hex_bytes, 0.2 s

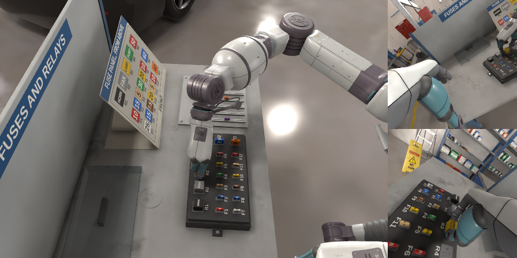R 34 839 529, -2 100 -4, -22 -4 -98, 10, tips 21 37 153, 23 79 154, 9 56 78. L 246 616 155, 0 100 0, 100 0 -4, 119, tips 22 14 152, 30 -130 154, 6 -130 154. Camera 905, 1 77 63, 100 -1 0

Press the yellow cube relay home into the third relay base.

8008057F6800800800FFF7FA7B181D7F384A820800800800800800800800800800000800800800800800800800800800
